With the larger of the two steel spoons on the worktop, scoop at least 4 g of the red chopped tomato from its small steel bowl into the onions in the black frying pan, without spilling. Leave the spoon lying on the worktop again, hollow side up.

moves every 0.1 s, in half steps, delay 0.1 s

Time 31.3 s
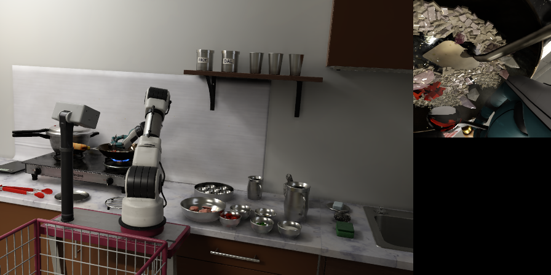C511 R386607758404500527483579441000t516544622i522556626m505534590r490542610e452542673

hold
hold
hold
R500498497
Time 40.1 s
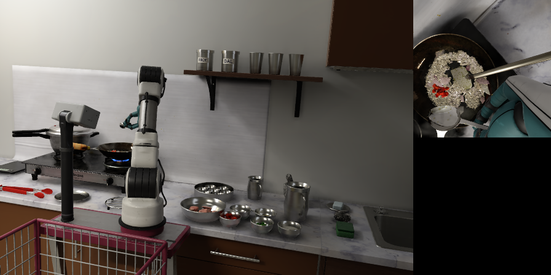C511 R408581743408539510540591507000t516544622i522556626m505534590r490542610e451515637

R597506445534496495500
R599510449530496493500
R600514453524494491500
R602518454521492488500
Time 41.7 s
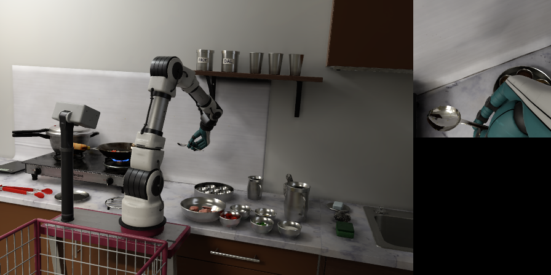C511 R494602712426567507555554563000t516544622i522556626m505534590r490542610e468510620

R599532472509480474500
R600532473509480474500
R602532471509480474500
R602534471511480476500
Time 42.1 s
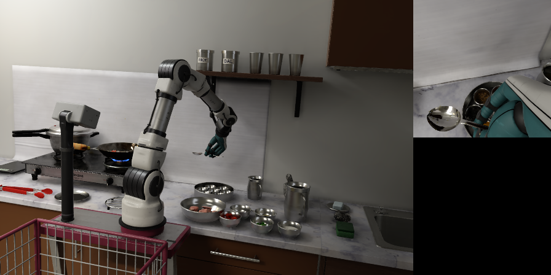C511 R516610706438579502554540574000t516544622i522556626m505534590r490542610e477513623

R599534472511478476500
R598534473511478476500
R600536473514476475500
R599536472515476476500
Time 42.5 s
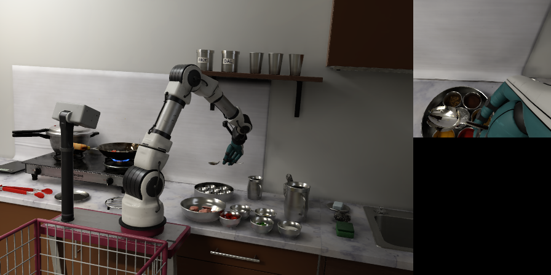C511 R537618701452588500547525585000t516544622i522556626m505534590r490542610e488518626

R600536470514474478500
R596536472514474478500
R593544473514476478500
R586554475514478481500e576548499
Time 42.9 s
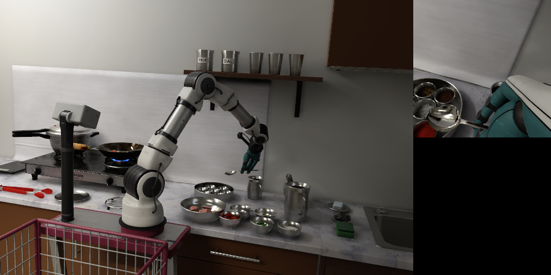C511 R559626695466594502533510594000t516544622i522556626m505534590r490542610e504525625

R566566479511482486500
R542574487507488490500
R518578493505494494500
R505576496
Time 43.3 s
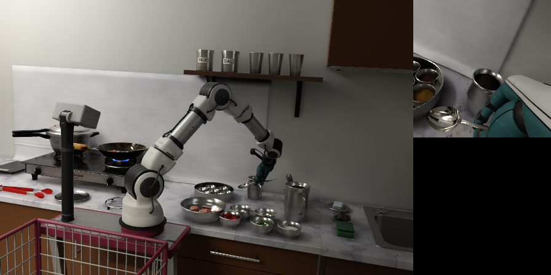C511 R572643692474597505523500597000t516544622i522556626m505534590r490542610e516535626

R497566498
R497552498
R496540499
R497526500
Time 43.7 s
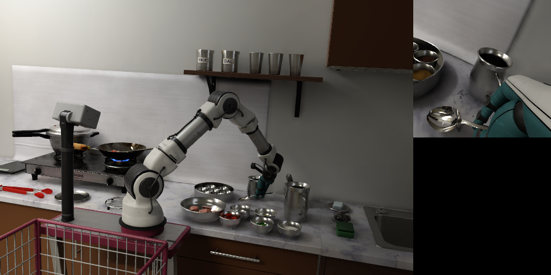C511 R572655692475597506522500597000t516544622i522556626m505534590r490542610e522541626

R498512499
R498502499
hold
hold
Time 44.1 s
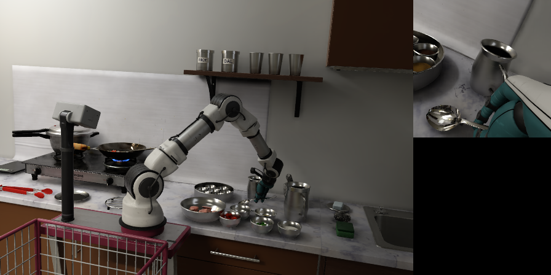C511 R572658692475597506523500597000t516544622i522556626m505533590r490543610e523542627

hold
hold
R496494499
hold
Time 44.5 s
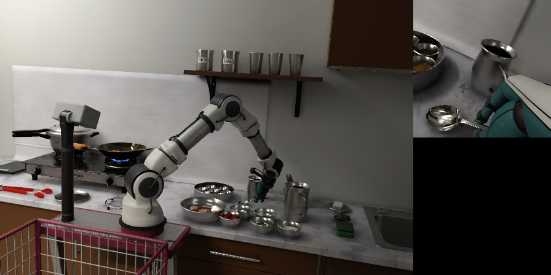C511 R572657692475597506523500597000t516544622i522556626m505533590r490543610e523542627

hold
R498496499
hold
hold
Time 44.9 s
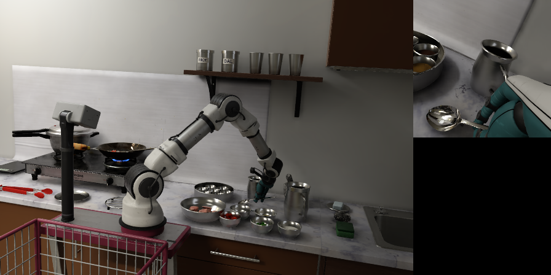C511 R572657692475597506523500597000t516544622i522556626m505534590r490543610e523542627

hold
hold
hold
hold
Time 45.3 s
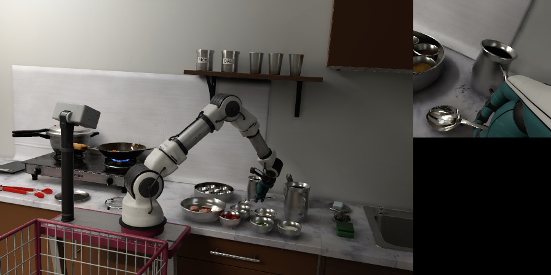C511 R572657692475597506523500597000t516544622i522556626m505534590r490543610e523542627

Rt499505499r501507505
Rt499504499
Rt498503499r501507504
Rr501508504
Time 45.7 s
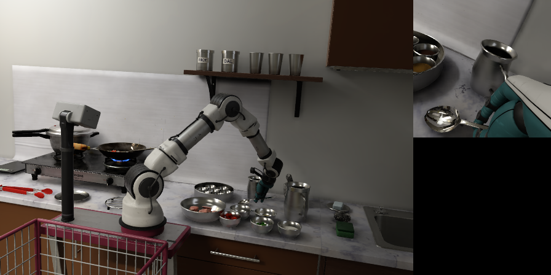C511 R572657692475597506523500597000t517544622i522556626m505534591r491548614e523542627

Rt497504498r501508503
Rr501507503
Rt496504499r501506502
hold
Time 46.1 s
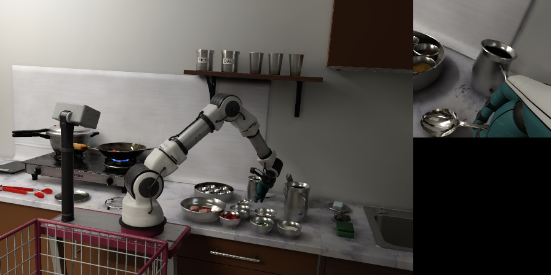C511 R572657692475597506523500597000t516544622i522556626m505534591r492557618e523542627

hold
hold
hold
hold
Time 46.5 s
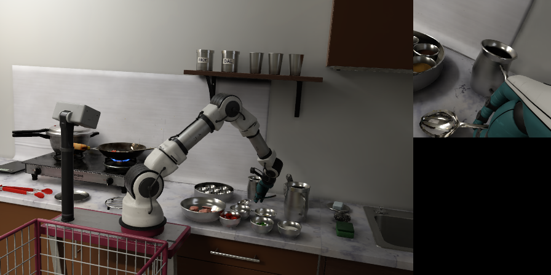C511 R572657692475597506523500597000t516544623i522555626m505535591r492560619e523542627

R497502500498500493500
R496508499495500486500
R494510501495498484500t499503499r501505500
R496510499495500484500r499507501
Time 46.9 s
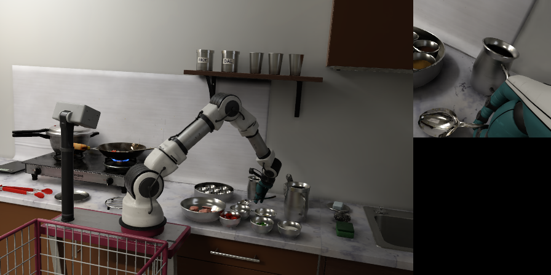C511 R572659692482598503522501598000t516544623i522555626m505535591r493561619e522541627

R494512501495500484500r498506502
R496506499497500488500r498504502
Rr498502501
Rr498501501
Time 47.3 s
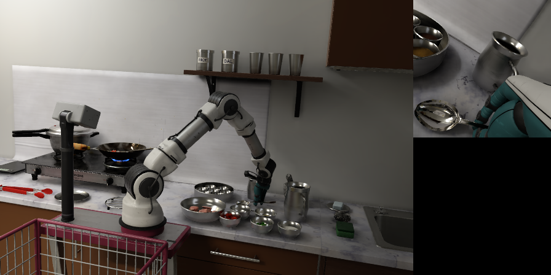C511 R572661692490599501522501597000t517544623i522555626m505535591r491567621e521540627

Rr498500500
Rr498500500
hold
hold
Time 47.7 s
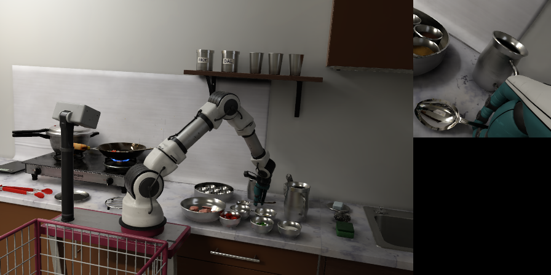C511 R572661692490599501522501597000t517544623i522555626m505535591r488568621e521540627

R497500498498500496500
R497502498498500493500
R496500499
hold
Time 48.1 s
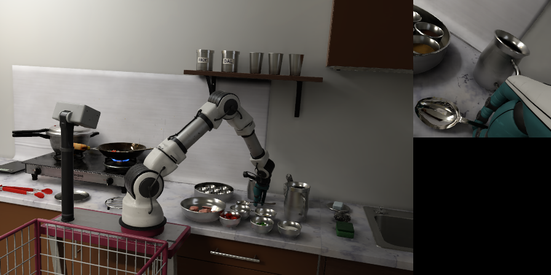C511 R572662692493600500522502597000t517544623i522555626m505535591r488568621e521539627

hold
hold
hold
hold
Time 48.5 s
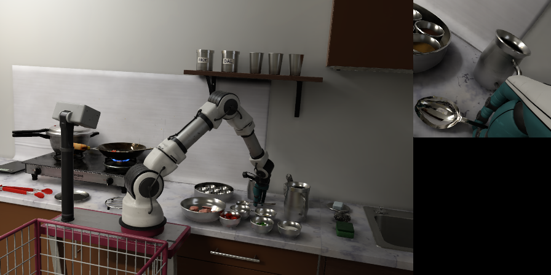C511 R572662692493600500522502597000t517544623i522555626m505535591r488568621e521539627

Rt498494501i499503500r500504500
Rt499489501i499504500
Ri499504500
Rt498489501i499504500
